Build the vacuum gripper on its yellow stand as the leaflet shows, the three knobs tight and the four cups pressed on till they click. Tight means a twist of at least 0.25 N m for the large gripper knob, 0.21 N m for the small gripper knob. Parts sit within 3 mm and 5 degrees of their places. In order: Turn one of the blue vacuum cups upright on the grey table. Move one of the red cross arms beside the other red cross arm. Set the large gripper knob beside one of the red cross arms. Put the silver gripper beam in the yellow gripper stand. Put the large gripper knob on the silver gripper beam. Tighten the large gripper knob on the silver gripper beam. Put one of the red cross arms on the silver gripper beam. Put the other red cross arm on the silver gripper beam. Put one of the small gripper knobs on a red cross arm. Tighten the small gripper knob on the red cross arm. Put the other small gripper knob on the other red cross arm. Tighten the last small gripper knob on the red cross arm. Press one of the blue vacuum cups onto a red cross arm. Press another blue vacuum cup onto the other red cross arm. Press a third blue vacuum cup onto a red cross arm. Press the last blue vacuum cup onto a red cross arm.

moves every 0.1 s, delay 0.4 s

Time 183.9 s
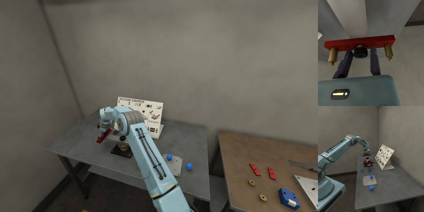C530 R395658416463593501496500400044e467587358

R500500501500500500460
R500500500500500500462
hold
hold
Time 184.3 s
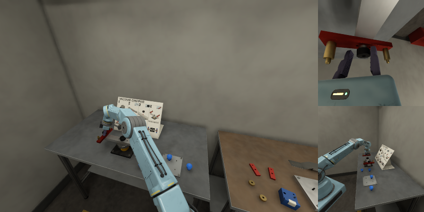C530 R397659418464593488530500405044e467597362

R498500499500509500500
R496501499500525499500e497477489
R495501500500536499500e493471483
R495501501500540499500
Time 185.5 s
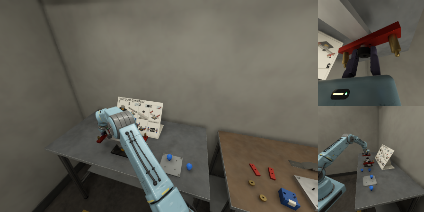C530 R394659419469592523439499421028e457583349

R501501506501542499500
R502501504501534499500
R501501502501518499500
hold
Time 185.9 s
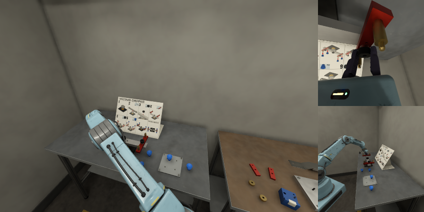C530 R393659422491593536403499478028e443590339

hold
R501501500500500499516
hold
hold
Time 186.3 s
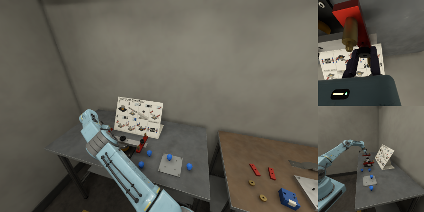C530 R393659423508593536403499524028e438603340

hold
hold
R498500500500498500500
R494500501500494500500
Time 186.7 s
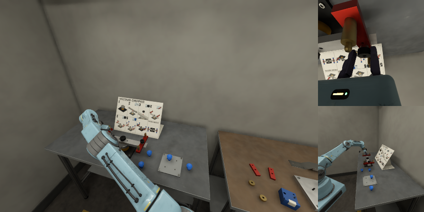C530 R393659423509593536403500525042e438603341

R494499499500483500500
R497500495500471500500
R499498492500463501500
R500499492500458501500
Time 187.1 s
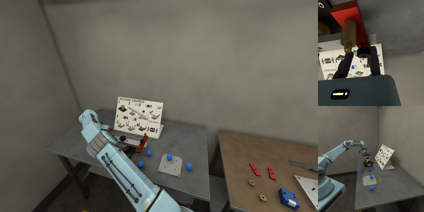C530 R392659423508593536402500522044e438603341

R502500492500455500500
R503500491500456500500
R504500493499457500500
R506499494499457501500
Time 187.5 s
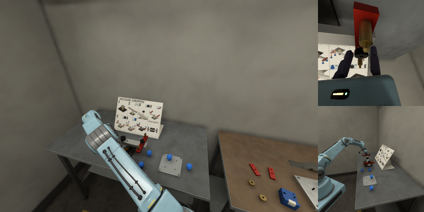C530 R391659421491593536403500476044e441593339

R506500495499458501500
R507500496500458501500
R508501498500458501500
R508500499499459500500
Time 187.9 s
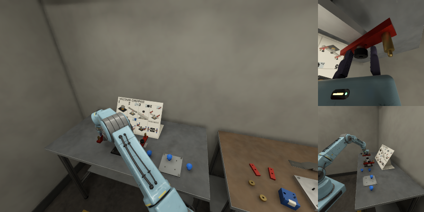C530 R392659418471593523439500421044e453583346

R506500501499465500500
R503501505499478500500
R501501506500489500460
R500500503500496500460
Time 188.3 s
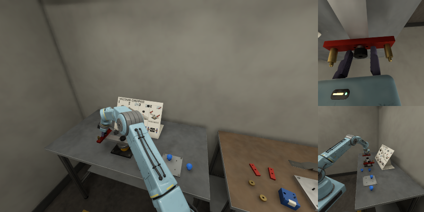C530 R395659416462593501498500400044e465586357

R500500500500500500460
R500500500500500500466
hold
hold
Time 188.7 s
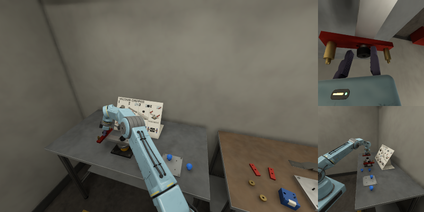C530 R397659418464593490527500404040e466596362

R500500499500506500500
R498501500500521500500
R496501500500533500500
R496501501500539500500
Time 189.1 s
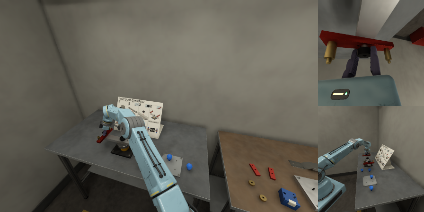C530 R397659418464593490527500404028e466596362

R496501501500542499500
R496501502500542499500
R497501503500543499500
R497501503500544499500
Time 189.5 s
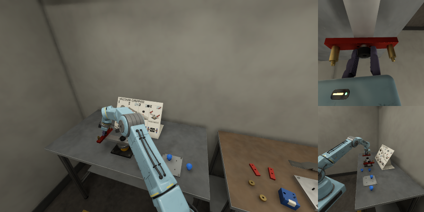C530 R395659418462593503493500400028e466590359

R498501504500545499500
R499501504500546499500
R500501505500548498500
R501501505500548498500
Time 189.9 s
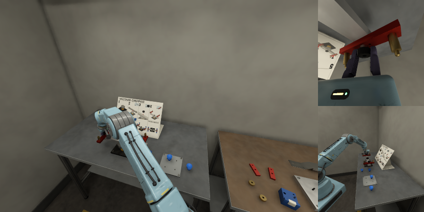C530 R393659420471592524435499424028e458583350

R502501505501543499500
R502501503501532499500
R501501501501517499500
hold
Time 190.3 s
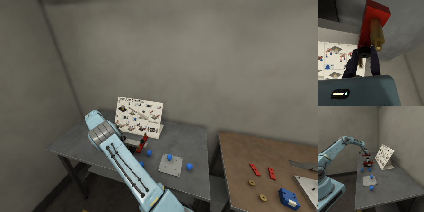C530 R393659422493593536401499484028e444589340

hold
R500501499500500499516
hold
hold
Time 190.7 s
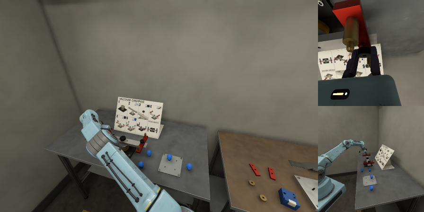C530 R393659423507593536402499521028e438601340

hold
hold
R497500500500498500500
R494499500500493500500
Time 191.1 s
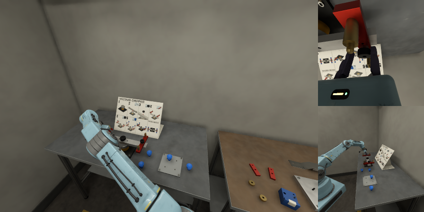C530 R393659423508593536402500521044e438602340

R495499498500480500500
R498499495500467501500
R500499492500460501500
R501500491500456500500
R502500491499455500500
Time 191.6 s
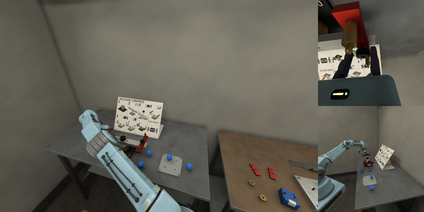C530 R392659423506593537401500516044e438602341

R503499492499456501500
R505499494500458501500
R506500495500458501500
R507500496499458501500
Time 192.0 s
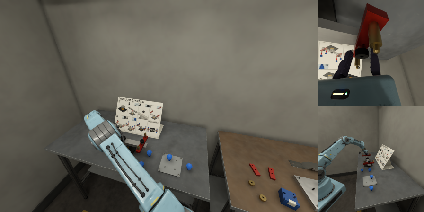C530 R391659420485593534408500460044e445587341

R507500497499458500500
R507500498499459500500
R508500499499460501500
R506501503500469501500
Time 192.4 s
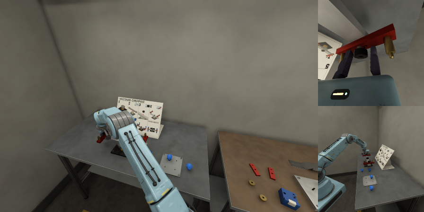C530 R393659417467593518452500412044e459582351

R502501506500481501460
R499501504500491500460
R500501502500498500460
R500500501500500500466
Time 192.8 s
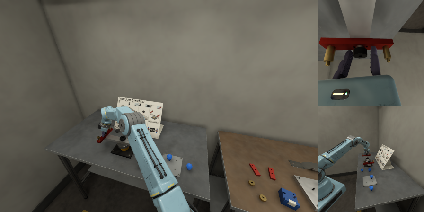C530 R396659416463593495513500401044e467590360

R501500499
hold
hold
R500500499499510500500
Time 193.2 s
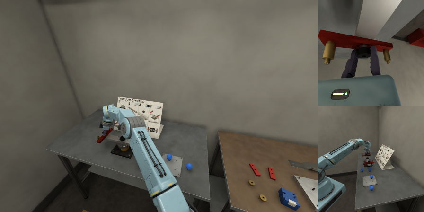C530 R397659418464593489531500405029e467597362

R498500500499526499500
R496501500500536499500
R496501501500540499500
R496501501500542499500
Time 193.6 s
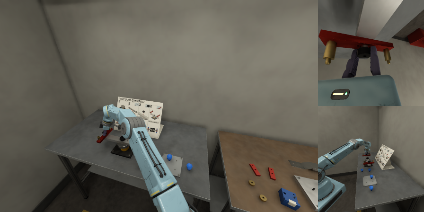C530 R397659418464593489531500405028e467597362

R497501502500542499500
R497501502500541499500
R498501503500543499500
R498501503500544499500
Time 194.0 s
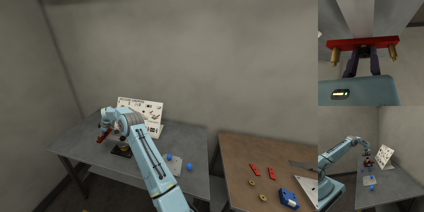C530 R395659419462592506484500401028e465588358

R499501504500545499500
R500501505500547499500
R501501505500548499500
R502501504500544499500
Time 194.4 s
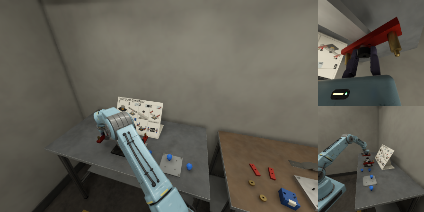C530 R393659420473592527429499429028e455583347

R502501503500535499500
R501501501500518499500
hold
hold
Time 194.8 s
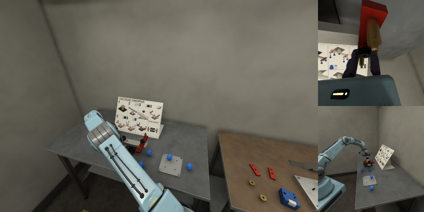C530 R393659422495593537401499490028e442592339

R501501498500500499516
hold
R501500499
hold
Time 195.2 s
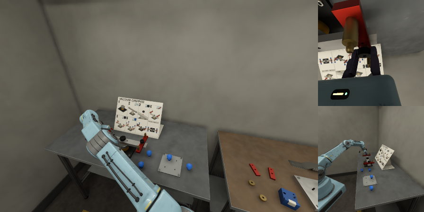C530 R393659423507593536402499521028e438602341

hold
R498500501500498500500
R494499501500493500500
R494499498500480500500
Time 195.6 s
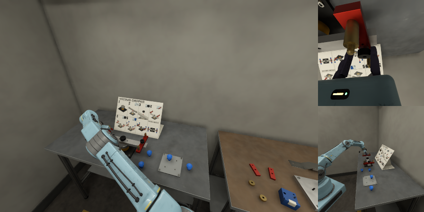C530 R393660423507593536402500521044e438601340

R497500494500468500500
R500499491500460501500
R501499491499456501500
R502499492499456500500
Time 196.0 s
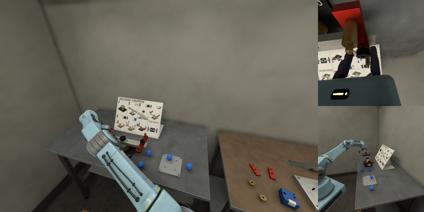C530 R392660423506593537401500516044e438602341

R503500492500457500500
R505500493500457501500
R506499495499458501500
R507500496499457501500
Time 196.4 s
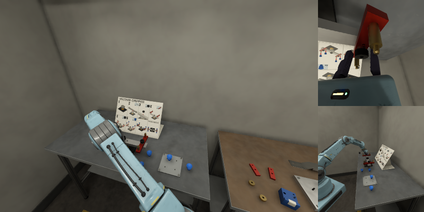C530 R391659420485593534409500459044e446587341

R507500496499457501500
R508500498499459501500
R508501500500460501500
R506501503500468500500e506528516
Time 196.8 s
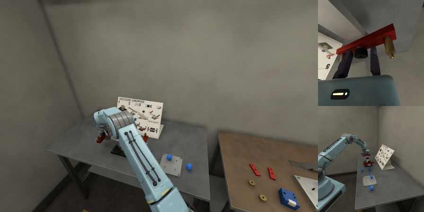C530 R393659417467593518452500413044e459583351

R502500505500482500460e498524510
R500501505499492500460e495517503
R499501502499497500460
R500500500500500500467
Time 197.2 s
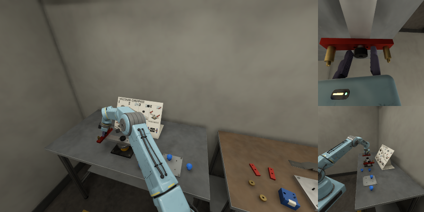C530 R396659416462593495513500401044e468590360

R500500499
hold
hold
R499500499500508500500
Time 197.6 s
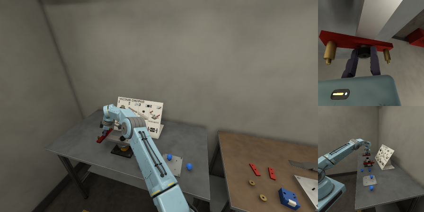C530 R397659418464593488531500405029e467598363

R497501499500521500500
R496501499500532499500e496473486
R495501500500538499500e488472480
R496501501500539499500
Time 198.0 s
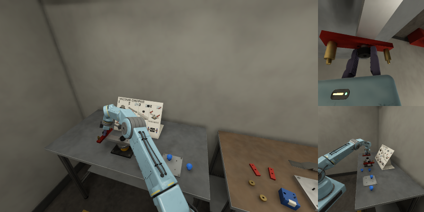C530 R397659418464593488530500405028e467598363

R496501502500537499500
R497501502500532499500
R498501502500523499500
R499501502500517499500
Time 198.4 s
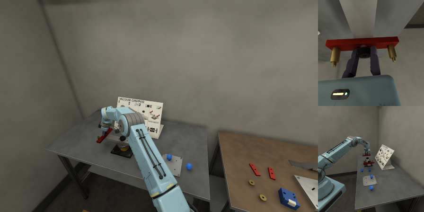C530 R395659418462592504488500401028e465588358

R500501502500514499500
R501501502500513499500
R501501503500514499500
R501501503500514499500
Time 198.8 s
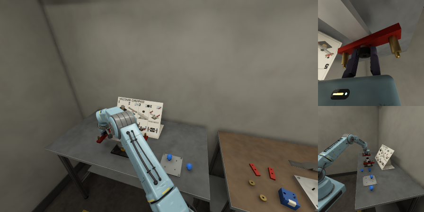C530 R394659419468592520446499416028e459583351

R501501503500514499500
R502501502500513499500
R502501502500509499500
hold
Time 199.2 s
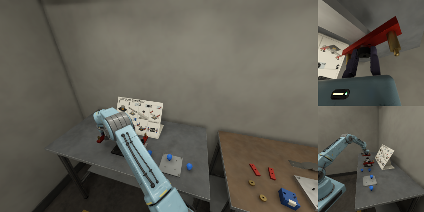C530 R393659420472592526431499428028e455583347

hold
R501501501
R500501500500502499515
hold
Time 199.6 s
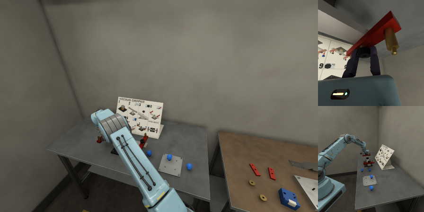C530 R393659420476593529421499438028e452584345

hold
hold
hold
hold
R499499499
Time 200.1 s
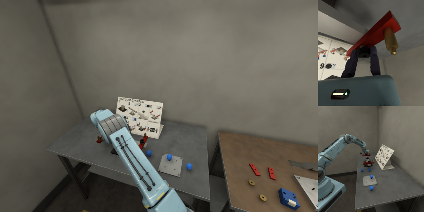C530 R393659420477593530421499439035e451584345

R499496499
R499488498
R501481497500499499500
R509473495500497496500
R520468493500494494512
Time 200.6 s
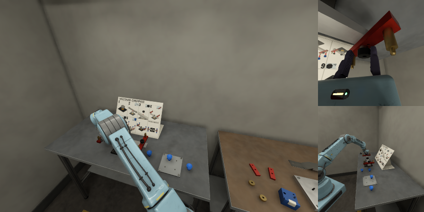C530 R393659420477593530420500440043e451584344

R534468489500491491500
R544473486500490488500
R551479483499488487500
R555484482499487486500
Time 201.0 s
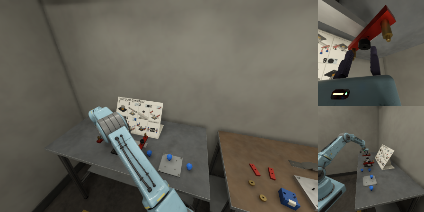C530 R395652419479593529421502439043e452579342

R558489482498487486500
R557494481497488486500
R558497481497487486500
R558499481497487487500
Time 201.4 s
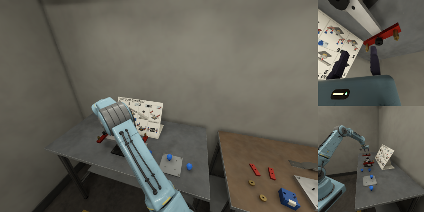C530 R412640413490596527433514427055e461563336

R558502481496487487500
R558504481496488487500
R558507482495488487500
R558510481495487487500
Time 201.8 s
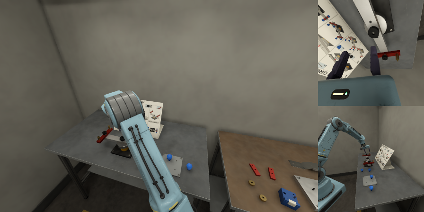C530 R438636404505597524452524415055e471551329

R557514482494487487500
R556516482494488487500
R554520483493488487500
R552524482493488488500
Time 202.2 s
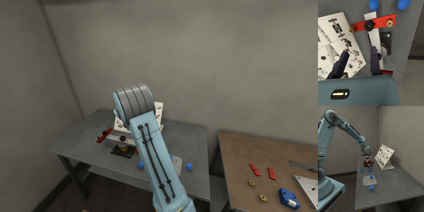C530 R463638396519596521474525407055e480544324

R548529484493489488500
R544534485492489488500
R536536488492489489500
R529534490493491491500e478523521
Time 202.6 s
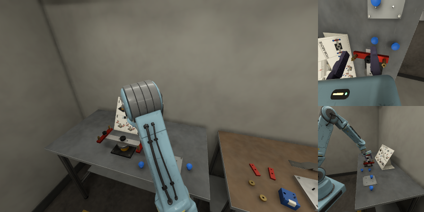C530 R487645388534592517497519402055e485542323

R520527493495493493500e479521516
R510518496497496495500e486516511
R505509498
hold
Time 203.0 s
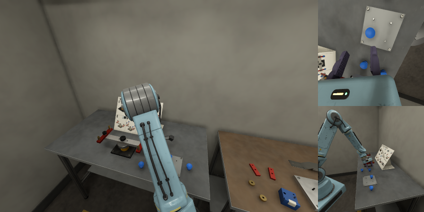C530 R507660382547587514516507402055e482547331

hold
R500500500500499500500
hold
hold
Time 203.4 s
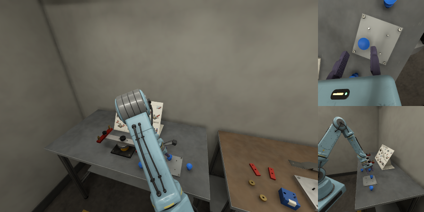C530 R513668379553584512523500403055e476554336

hold
R502506501500501500500
R504513501
R507519503
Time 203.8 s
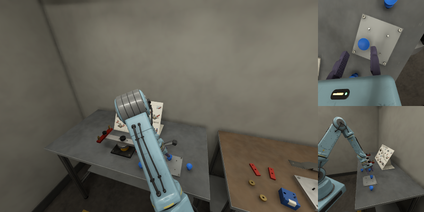C530 R513668379553584513524500403055e475554336

R509522504
R508521504
R505515504501500500500
R502508504
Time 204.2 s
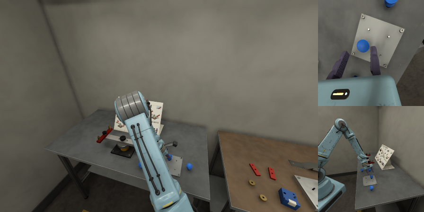C530 R514672380553584512523500403055e474556338

R501503503
hold
R500500500
R499500500500500500480
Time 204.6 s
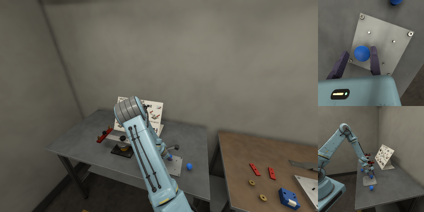C530 R517680382553584513523500403055e471564344

hold
hold
hold
hold
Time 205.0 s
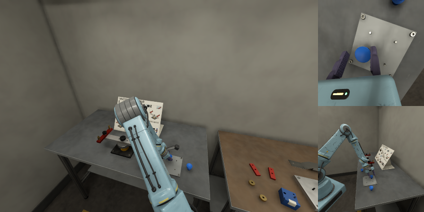C530 R517681382553584513523500403055e471565345

R500500500500500500497
hold
hold
hold
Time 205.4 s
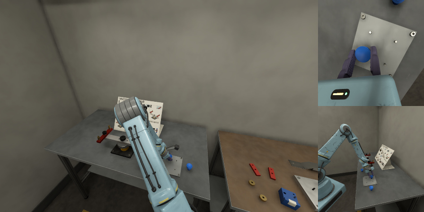C530 R517681382553584513523500403036e471565345

R499497500
R497493499
R494485498
R491476498500499500500
R487466499500495500500
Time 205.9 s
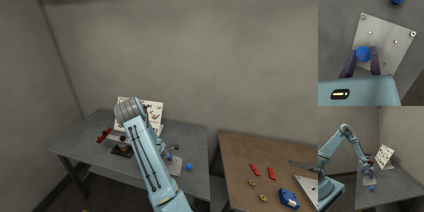C530 R517681382553584513523500403033e471565345

R483458499500489500500
R479452500500482500500
R475451501500476500500
R467453501500472500500
